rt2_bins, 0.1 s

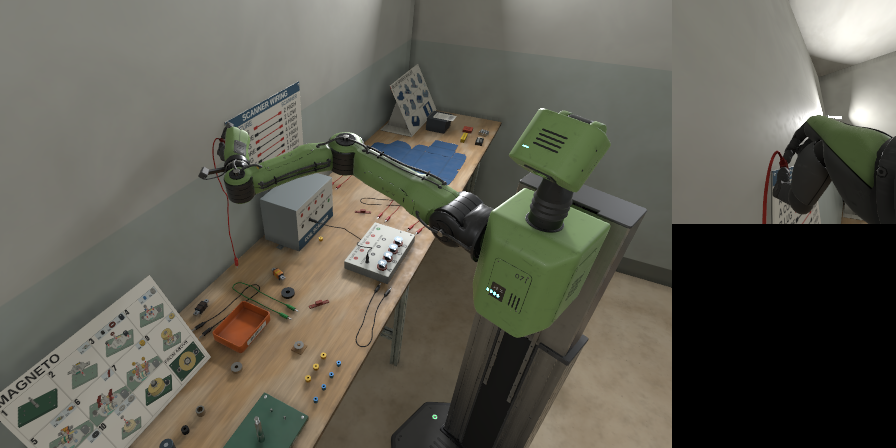R 302 -793 529, -12 -93 -35, -61 -21 77, 1, tips 18 34 106, 19 56 108, 7 45 62, -10 44 55. Base. Camera 779 229 1059, -52 -60 -61, -75 66 -1

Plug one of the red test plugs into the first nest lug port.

0 134 138 144 128 129 135 255 128 128 128 128 128 128 128 128 128 128 128 128 128 128 128
